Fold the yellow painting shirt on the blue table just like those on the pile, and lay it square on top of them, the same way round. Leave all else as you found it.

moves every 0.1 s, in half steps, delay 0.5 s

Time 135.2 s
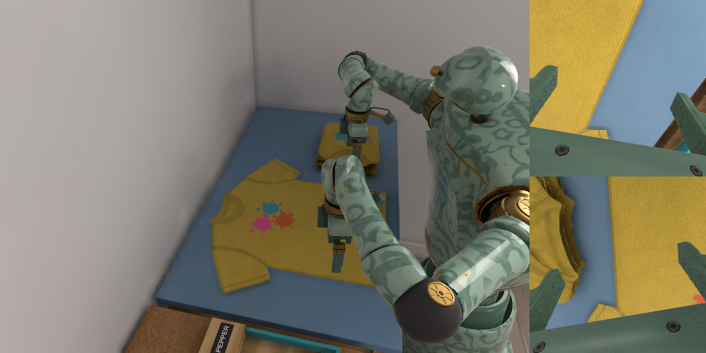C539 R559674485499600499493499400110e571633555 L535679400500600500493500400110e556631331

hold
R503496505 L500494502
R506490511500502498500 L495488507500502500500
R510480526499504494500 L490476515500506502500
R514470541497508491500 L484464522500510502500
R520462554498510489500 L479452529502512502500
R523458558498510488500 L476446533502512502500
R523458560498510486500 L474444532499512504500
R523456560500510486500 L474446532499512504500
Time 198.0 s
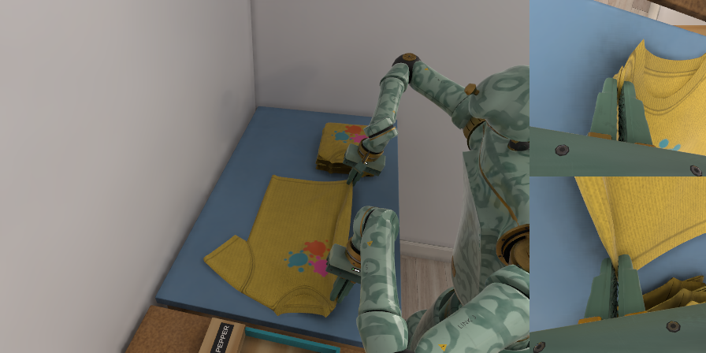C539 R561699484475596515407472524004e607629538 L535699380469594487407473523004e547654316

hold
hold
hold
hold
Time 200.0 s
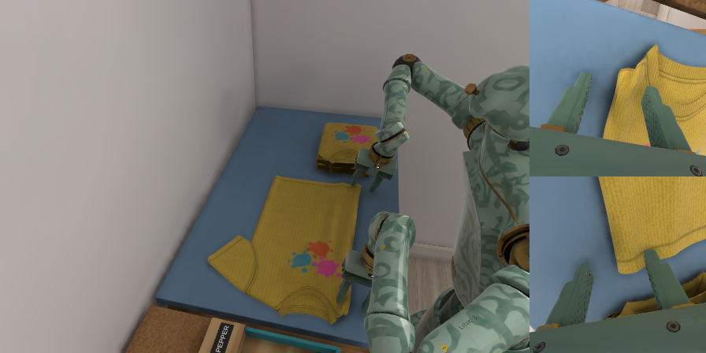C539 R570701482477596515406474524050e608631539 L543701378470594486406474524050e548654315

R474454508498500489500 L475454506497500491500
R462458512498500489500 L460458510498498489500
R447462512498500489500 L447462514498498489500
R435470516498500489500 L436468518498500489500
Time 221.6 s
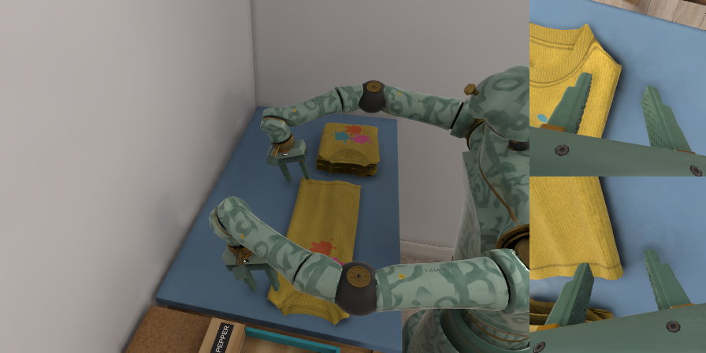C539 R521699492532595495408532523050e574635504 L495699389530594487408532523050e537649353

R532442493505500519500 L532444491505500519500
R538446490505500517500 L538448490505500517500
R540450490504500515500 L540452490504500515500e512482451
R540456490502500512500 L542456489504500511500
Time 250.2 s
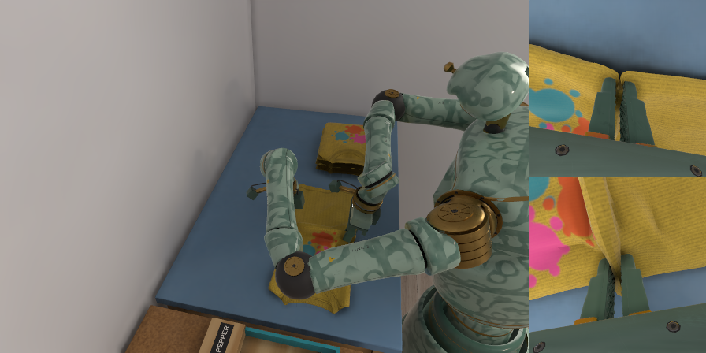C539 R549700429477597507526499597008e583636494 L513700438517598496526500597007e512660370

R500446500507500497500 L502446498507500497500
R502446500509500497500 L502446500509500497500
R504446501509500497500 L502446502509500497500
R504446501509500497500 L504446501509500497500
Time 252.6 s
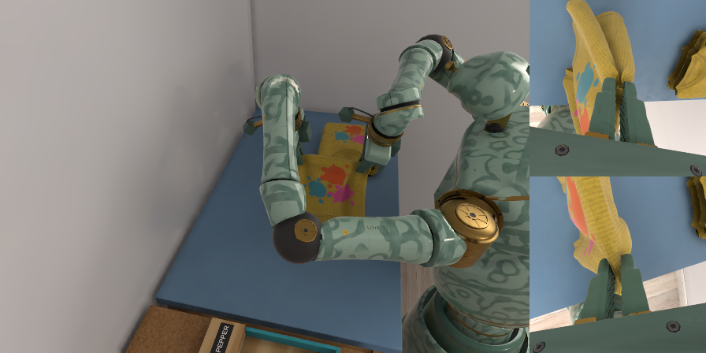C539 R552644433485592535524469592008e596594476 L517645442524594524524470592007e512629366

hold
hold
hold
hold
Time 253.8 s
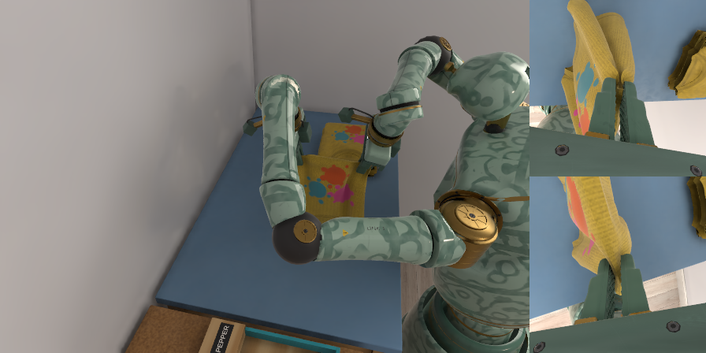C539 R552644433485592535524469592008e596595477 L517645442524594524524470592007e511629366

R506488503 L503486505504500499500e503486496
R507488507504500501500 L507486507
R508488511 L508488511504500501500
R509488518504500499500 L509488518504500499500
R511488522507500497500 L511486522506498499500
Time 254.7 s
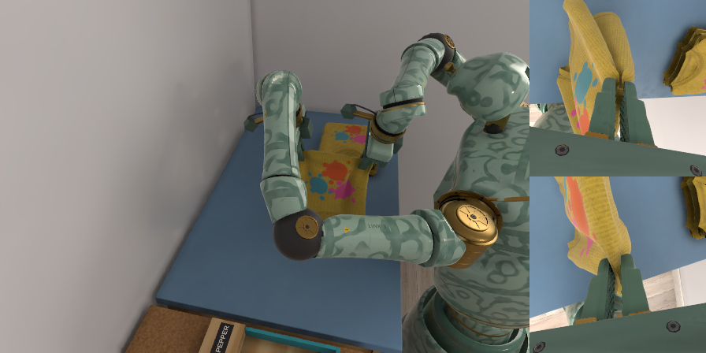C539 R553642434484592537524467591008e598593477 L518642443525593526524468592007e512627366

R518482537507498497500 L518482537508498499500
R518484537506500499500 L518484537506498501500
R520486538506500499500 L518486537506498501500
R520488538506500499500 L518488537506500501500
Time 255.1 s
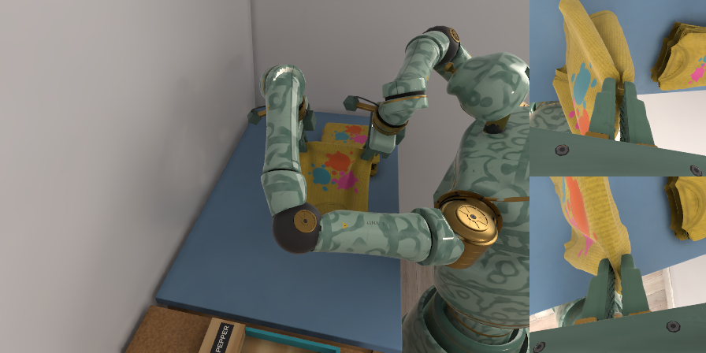C539 R556638440486590541523463590008e601589480 L520639449525591532523463590007e511626370

R518492537 L519490535504500501500
R518494539 L518492537504498501500
R520494540502498498500 L518494539
R520494540 L520496538502498500500
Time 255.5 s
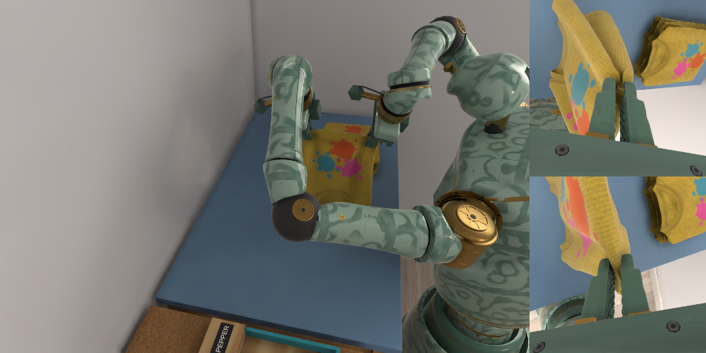C539 R560635448486588545522458588008e605585485 L524636457525590536522458588007e511625376

R520494540 L520494538
R520494540502500500500 L518494539502498502500
R520496540 L518496539
R520496540 L520496538504498501500
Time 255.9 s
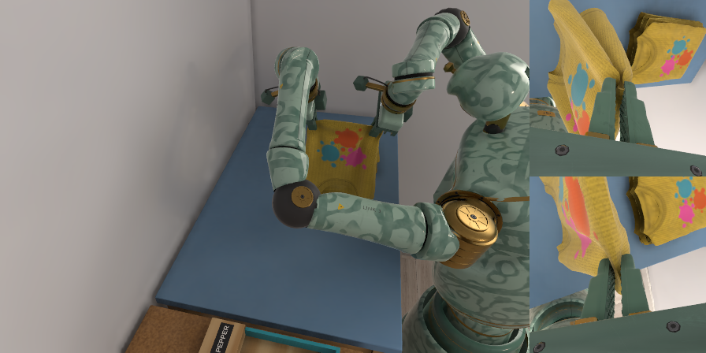C539 R563633457486587547522456587008e610583492 L527634466524589539521456587007e512624383

R520496540e520504538 L520496540
R518496539 L518496539
R518498537 L518498537
R519498535502498498500 L519498535502498502500
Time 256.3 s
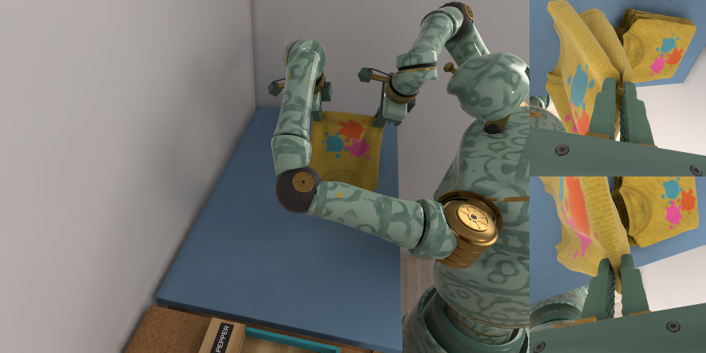C539 R568632466486587548521455587008e615582500 L531633474523589540521455587007e513622391

R515496531 L515498531
R514496527 L514498527
R511498522 L509498522
R509500518 L508498515
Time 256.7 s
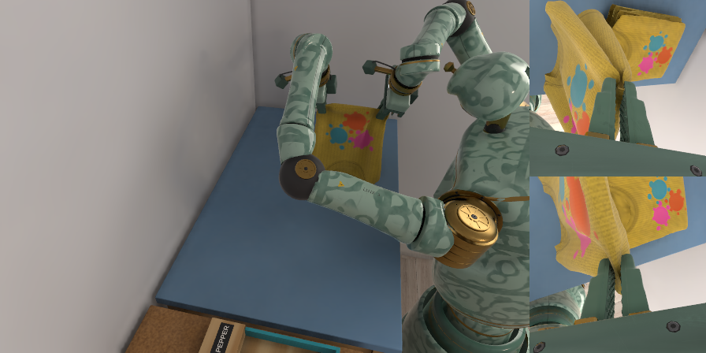C539 R572632475486587548521455587008e620583508 L535632483522588541520454587007e516621399

R507498509 L507498509
R503498505 L505498505
hold
hold
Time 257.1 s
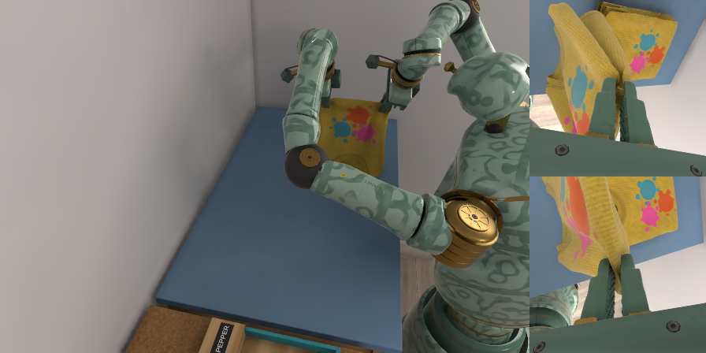C539 R575631482486586549519454587008e625583514 L538632490521588542520454587007e518620406

hold
hold
hold
hold
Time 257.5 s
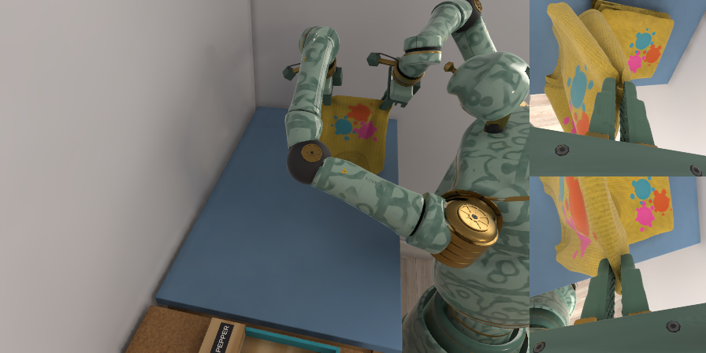C539 R576631485486586549519454587008e627583516 L540632493521588542520454587007e520620408

hold
hold
hold
hold
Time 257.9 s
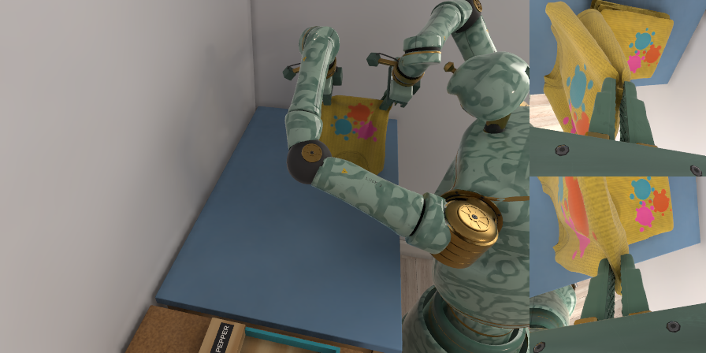C539 R576631485486586549519454587008e627583516 L540632493521588542520454587007e520620408

R500498498 L500498498 B500500499
R499498492500498500500 L497498491500498500500 B501500496
R494498485500496500500 L493498481500496500500 B502499492
R491500480500494500500 L488498474500494500500 B503498488
R487500478500494502500 L487498468500494500500 B504498485
R486498473500494502500 L486500463500492500500 B505498482
R485498469500492500500 L482500461500492500500 B505497480
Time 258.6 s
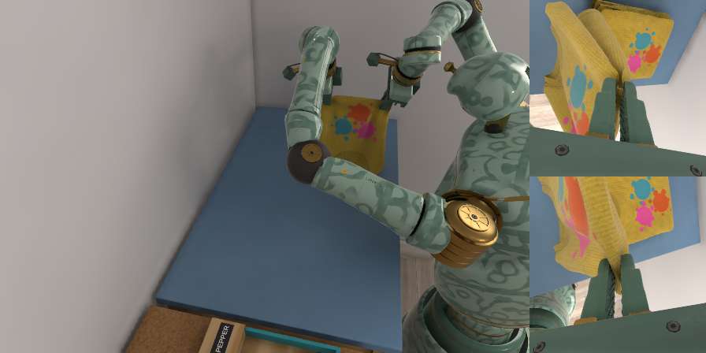C539 R576631485487586549520454587008e627583516 L540632493521588542520454587007e520620408

R487500469500492500500 L482498459500492500500 B505497480
R488500472500492500500 L486498461500494500500 B505497481
R488498474500492500500 L487498466500494500500 B505498483
R489498478500494500500 L488500472500494500500 B504498485
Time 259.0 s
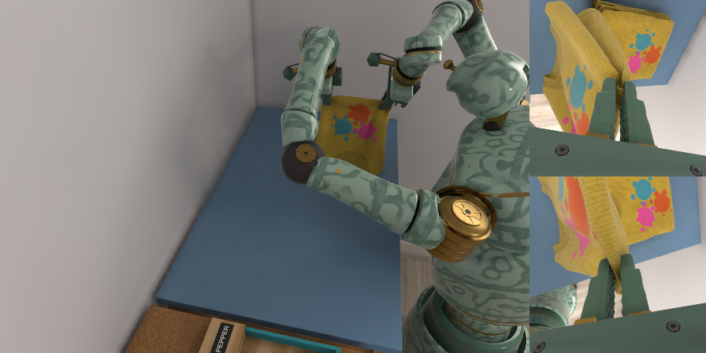C539 R576631485486586549520454587008e628583516 L539632493520588542519454587007e516620409

R492498485500496500500 L491498478500496500500 B502499489
R498498489 L496498487500498500500 B501499494
R499498492 L499498492
R499500496 L499500494 B501500499
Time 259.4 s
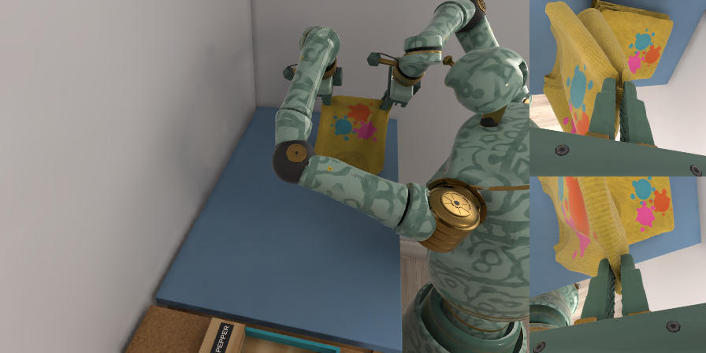C539 R576631485486586549519454587008e629582515 L540632493520588542519454587007e512621410

R499500496502498500500 L497500493500498500500 B501500497
R497498493 L495498491 B501499495
R498498489500498500500 L496496487500498500500 B501499494
R496498487500496500500 L497498483500496500500 B502499493
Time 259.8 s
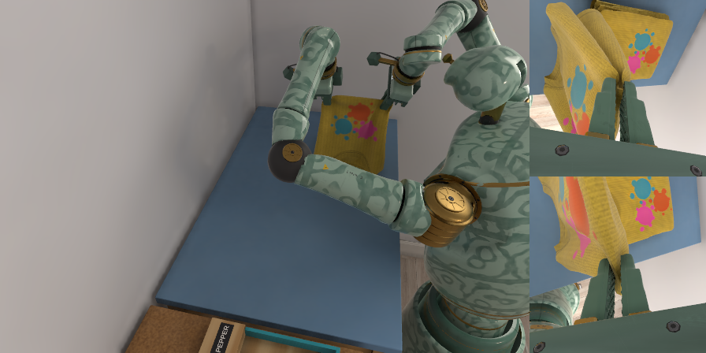C539 R576631485486586548520454587008e630582514 L540632493520588542519454587007e510621411

R492500485500496500500 L493500481500496500500 B503499491
R490500484500496500500 L489500478500496500500 B503499489
R491500482500494500500 L490498476500496500500 B503499488
R493498479500494500500 L490498472500494500500 B503498487
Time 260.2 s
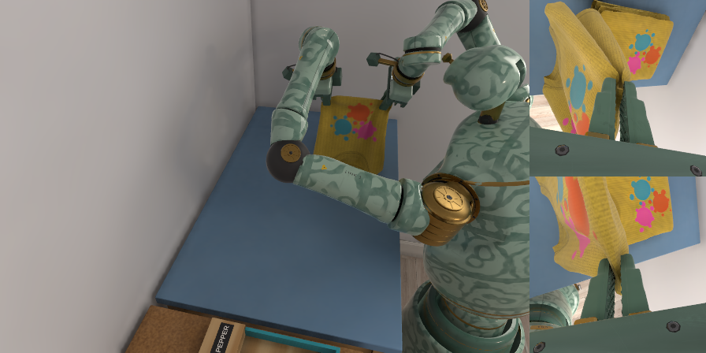C539 R576631485486586549520454586008e630582514 L539632493520588542519454587007e509621411

R491498478500494500500 L489498470500494500500 B503498486
R489498478500494502500 L487500469500494500500 B504498485
R488498476500494502500 L487500468500494500500 B504498484
R486500473500494500500 L485498467500494500500 B504498484
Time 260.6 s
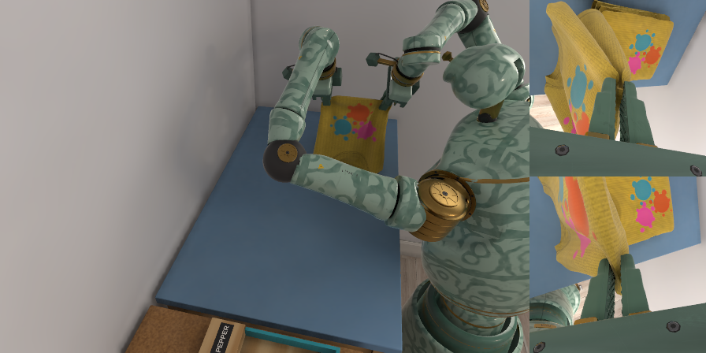C539 R575631485486586549519454587008e630582513 L539632493520588542519454587007e508621412

R488500474500492500500 L485498465500494500500 B504498483
R488498474500492500500 L486498463500494500500 B505498483
R488498474500494500500 L485498465500494500500 B505497483
R486500473502494500500 L485500465500492500500 B504497483
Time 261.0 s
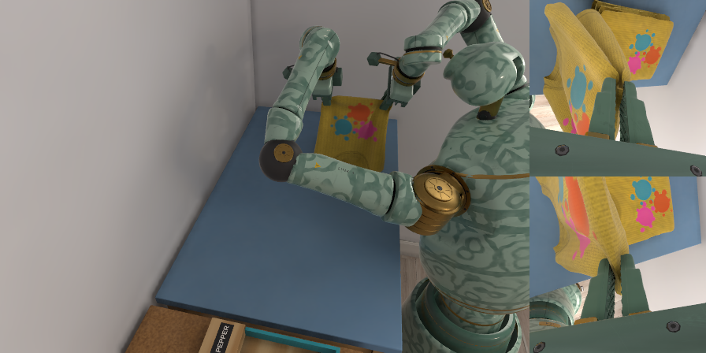C539 R576631485486586549519454587008e631582513 L539632493520588542519454587007e505622413

R488498474502492500500 L487498466500492500500 B504498483
R488498472500492500500 L487498466500494500500 B504498483
R488498476500494500500 L485500467498494500500 B504498484
R489500478500494500500 L487500469498494500500 B504498484
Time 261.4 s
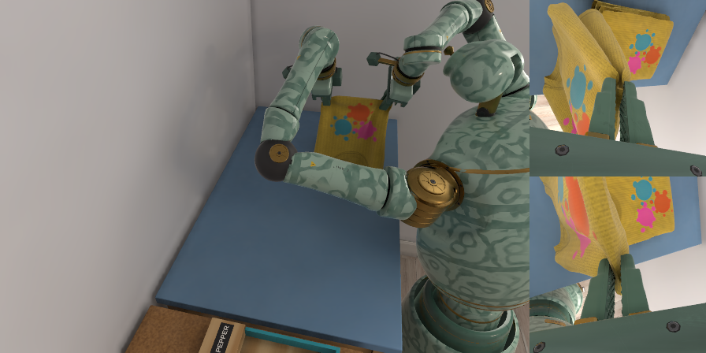C539 R576631485486586548519455587008e632582512 L539632493520588542520454587007e503622414

R490498476500494502500 L489498470500494500500 B504498485
R489498478500494502500 L488498472500494500500 B504498486
R491498480500494500500 L488498474500496500500 B503498488
R493500483 L492498476500496500500 B503499489
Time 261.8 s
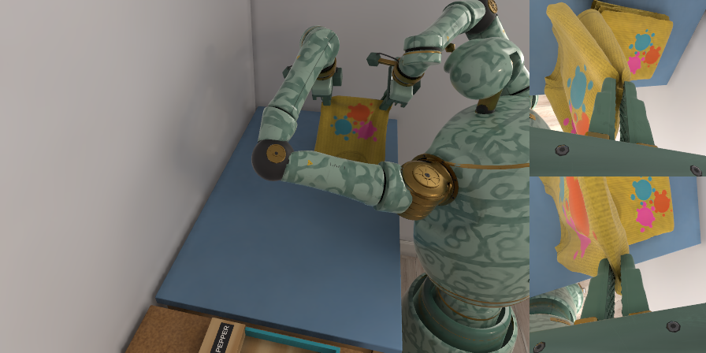C539 R576631485486586549519454587008e634582510 L539632493520588542519454587007e501623415

R494500485500496500500 L493498479500496500500 B502499490
R494500487 L493500483 B502499491
R496500489500498500500 L496500487500498500500 B502499493
R497498491500498500500e492504497 L496498489 B502499495
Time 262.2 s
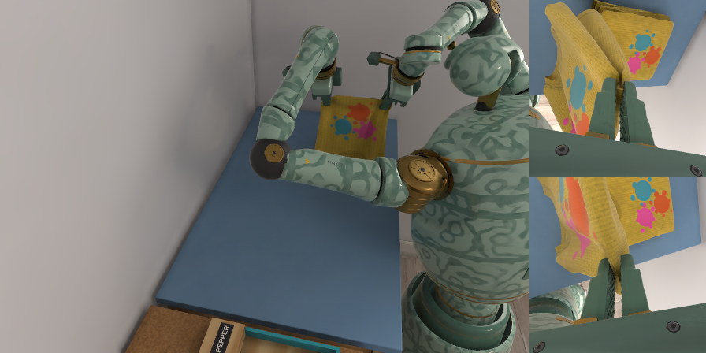C539 R576631485486586549519454587008e635582510 L539632493520588542519454587007e500623417

R497498493e494504501 L497498491500498500500 B501499497
B500500498
L501498496
R501500496502498500500 L499500496
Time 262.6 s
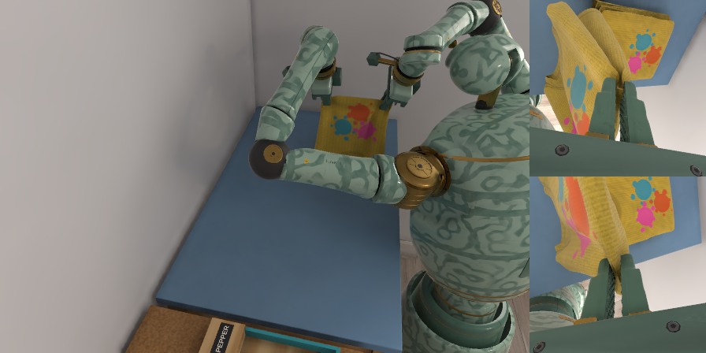C539 R576631485486586548520454587008e636582509 L539632493521588542520454587007e500624418

L499500496 B501500499
R499498496 L499498494 B501500497
R499498496 L497498493502498500500 B501499496
R499498492500498500500 L497498491 B501499496
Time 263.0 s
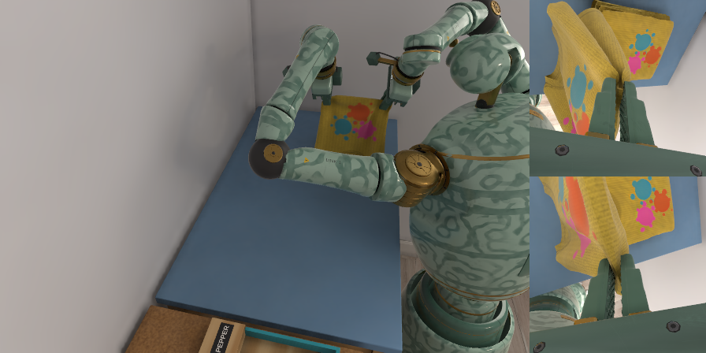C539 R576631485486586548520455587008e636583509 L540632493520589542519454587007e500624418

R498498489 L498498489500498500500 B501499495
R495500491500498500500 L496500487 B501499494
R495500491500496500500 L494500487500496500500 B502499494
R496498489 L494498487 B502500493
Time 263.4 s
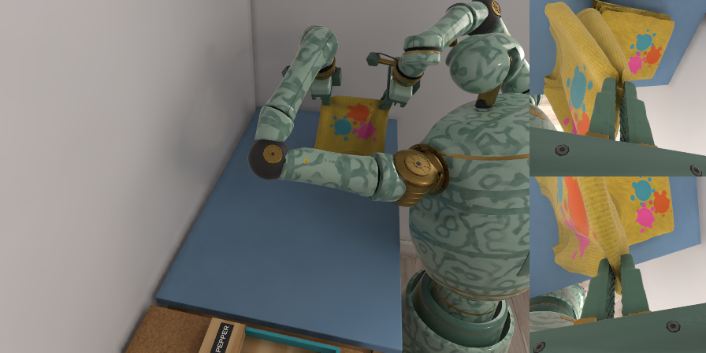C539 R576631485486586549520454587008e636583509 L539632493521588542520454587007e499624418

R496498489500498500500 L494498485500496500500 B502499493
R494500487500496500500 L493498483 B502499492
R496500487 L495498483500498500500 B502499492
R494498487500496500500 L495500483500496500500 B502499491
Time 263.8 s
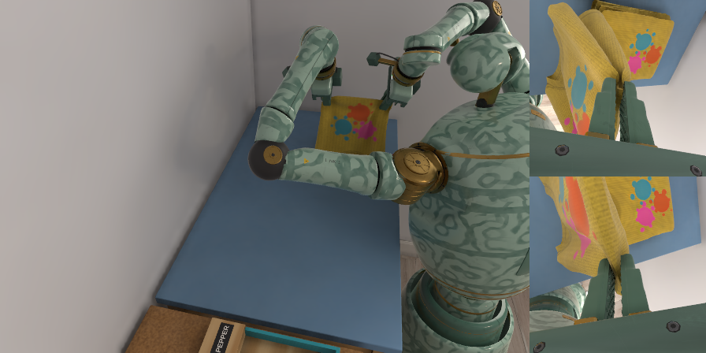C539 R576631485486586549520454587008e636583508 L539632493521588542520454587007e499625418

R494498485 L493500481 B502499492
R494498485502496500500 L493498481500496500500 B502499492
R494498487 L493498483 B502499491
R494498487500496500500 L493498483500496500500 B502499491
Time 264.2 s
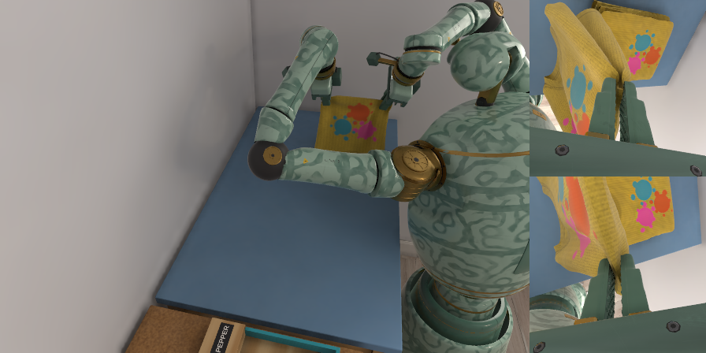C539 R576631485486586548519454587008e637583508 L539632493520588542519454587007e499626419

R494500487 L493500483 B502499492
R494500487500496500500 L495498483500498500500 B502499492
R494498487 L494498485500498500500 B502499492
R496498489500498500500 L494498487500496500500 B502499493
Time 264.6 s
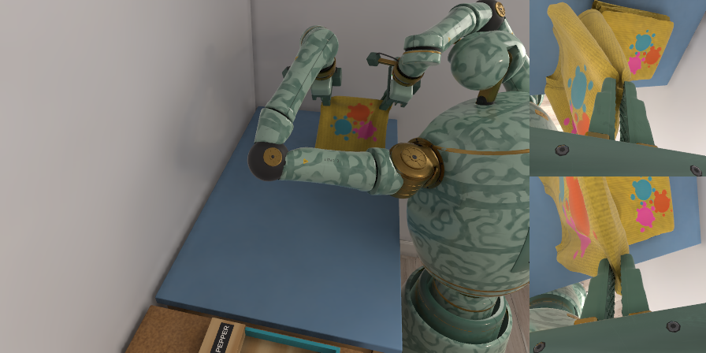C539 R576631485486586549519454587008e637583507 L539632493520588542519454587007e499626419

R495500491500498500500 L494500485 B502499494
R495500491502496502500 L496500487500498500500 B502499494
R497498491 L496498489500498500500 B502499494
R499498492500498500500 L498498489 B501499495
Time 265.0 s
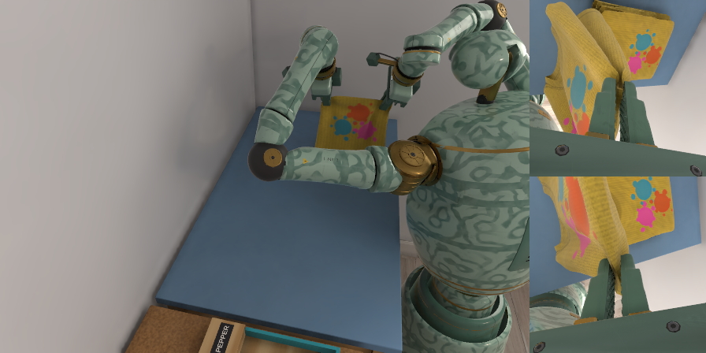C539 R576631485486586549519454587008e638583506 L539632493521588542520454587007e499627420

R499500494 L497498491500498500500 B501500496
R499500494 L497498493 B501500497
R499498496 L499500496
R500498498 B500500499
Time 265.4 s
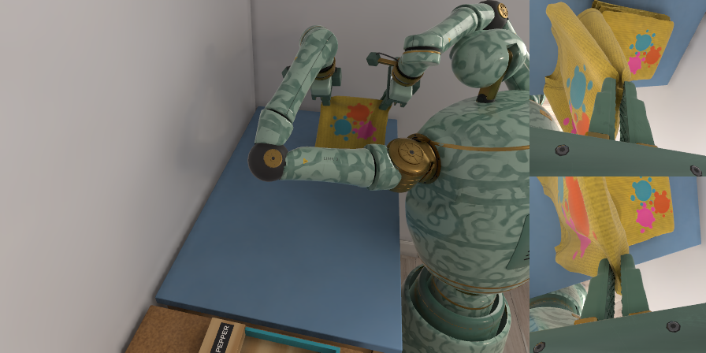C539 R576631485486586549519454587008e639584505 L539632493521588542519454587007e499628421

L501498496
L500498498
hold
hold
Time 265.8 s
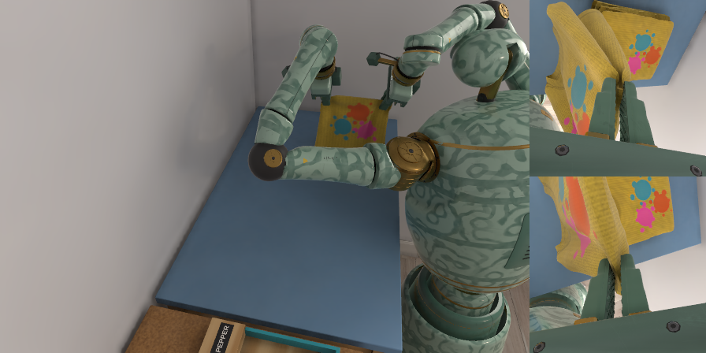C539 R576631485486586549520454587008e639584505 L539632493521588542519454587007e499628422

hold
hold
hold
hold
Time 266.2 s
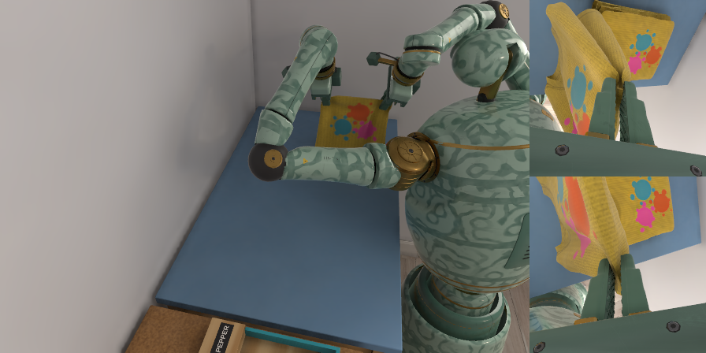C539 R576631485486586549520454587008e639584505 L539632493521588542519454587007e499629422

hold
hold
hold
hold
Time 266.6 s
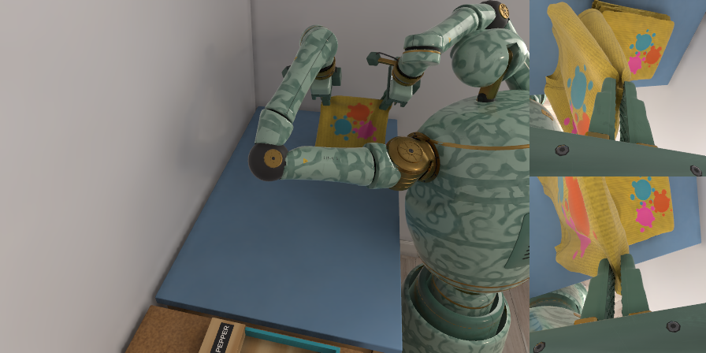C539 R576631485486586549520454587008e639584505 L539632493521588542519454587007e499629422

hold
hold
R502502500500498500500 L502502500500498500500
R502506502498498500500 L502504502500498502500
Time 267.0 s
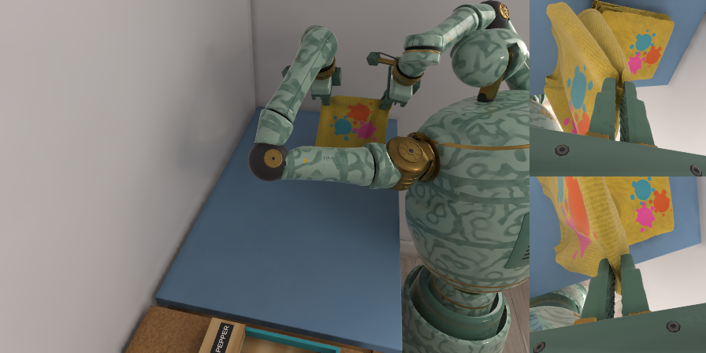C539 R576631485486586549520454587008e639584505 L539632493521588542519454587007e499629422

R501510504 L501508504498498502500
R503512507498498502500 L503514509
R504518511496500501500 L504518511496500501500
R506522515494500501500 L506522513494502501500
R505526519494500501500 L505526519494500501500
R507530521491500503500 L506528523493500503500
R508530526491500503500 L508528526491500503500
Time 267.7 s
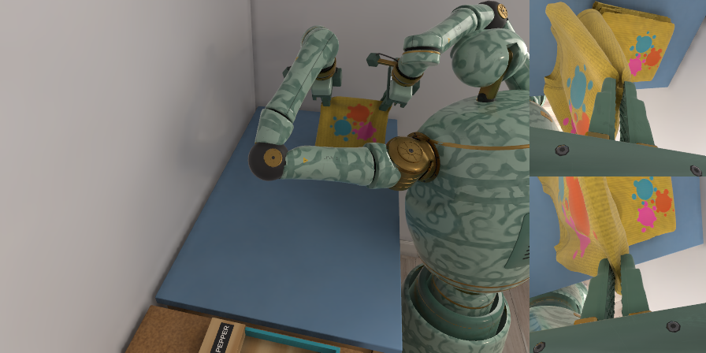C539 R576632486486587548519455587008e639584507 L539633494520589542519455587007e499628422

R509530530491500503500 L509530530491500503500
R509528532492500501500 L509528532492500501500
R509526532492500501500 L509526534492500501500
R509526534491500503500 L508526536492500501500
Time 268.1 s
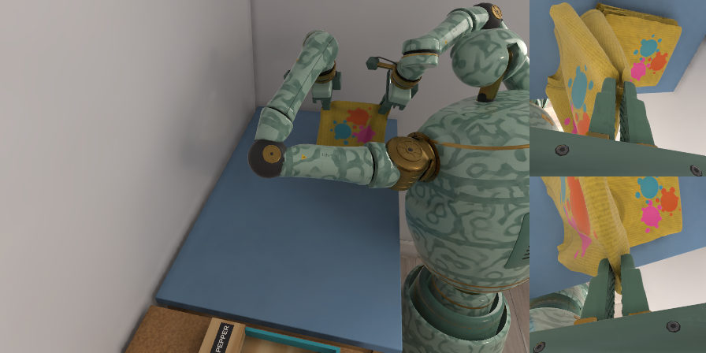C539 R577638489485589544519459589008e639587513 L540638497519591537519459589007e499629426

R510524536491500503500 L510524536492500501500
R510524538492500501500 L510524536491500503500
R510524538492500501500 L510524538493500503500
R508524538491500503500 L508524538494500501500
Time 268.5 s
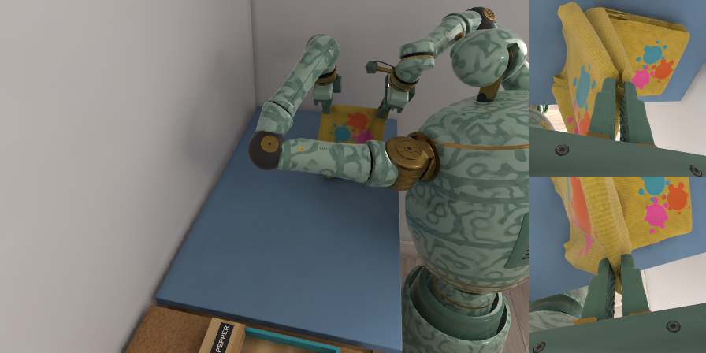C539 R578644496483591538520466592008e642593523 L542645504518593531520466592007e498629434

R510524538491500503500 L508522538492500501500
R510526536491500503500 L510524536492500501500
R511526534491500503500 L510526536492500501500
R509524534492500501500 L508524536492500501500
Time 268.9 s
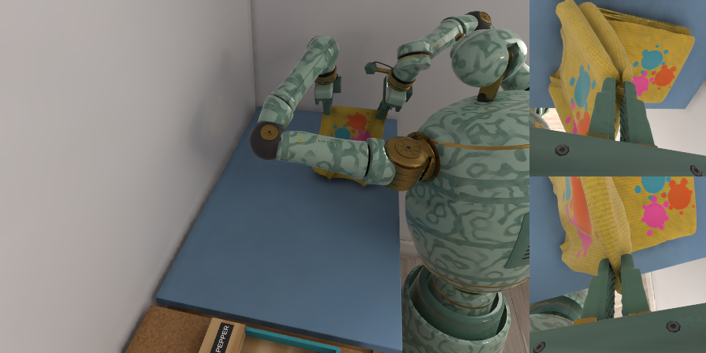C539 R580650504482593532520472594008e646598532 L544651512517596524520473594007e499629444

R508526536492500501500 L511526534492500501500
R508526536491500503500 L511526534491500503500
R511526534491500503500 L508526536491500503500
R509524532491500503500 L509524534492500501500
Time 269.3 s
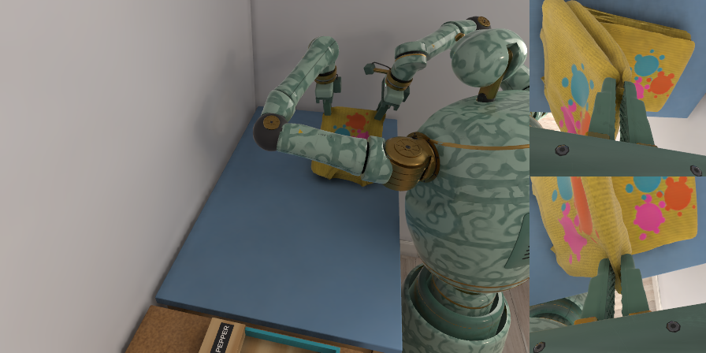C539 R582655512481595526521478595008e652605541 L545656520516597519521478595007e501630454

R507522530491500503500 L509522530494500501500
R508520528494502501500 L508518526496500501500
R506518523496500501500 L507516521496500501500
R503514517496500501500 L505514517496500501500
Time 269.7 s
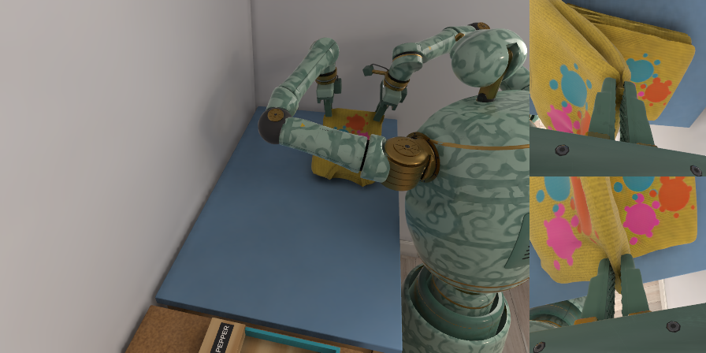C539 R584662521479596519521485597008e657611547 L547663529516598511521486597007e504631463

R504510511496500501500 L504510513496500499500
R503506509 L503506509498500500500
R501502504 L501502504
hold
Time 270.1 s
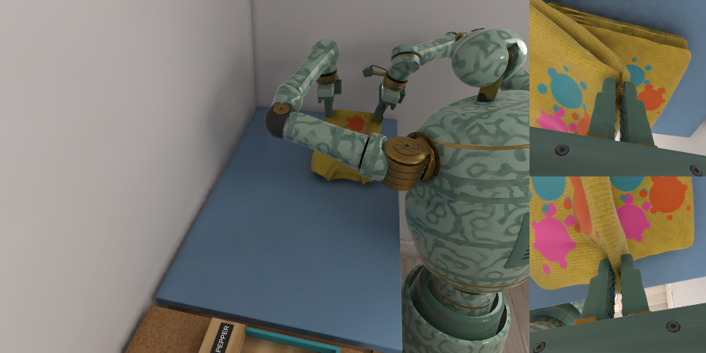C539 R585667528478597513521491597008e663617551 L549668536515599505521491597007e508633471

hold
hold
hold
hold
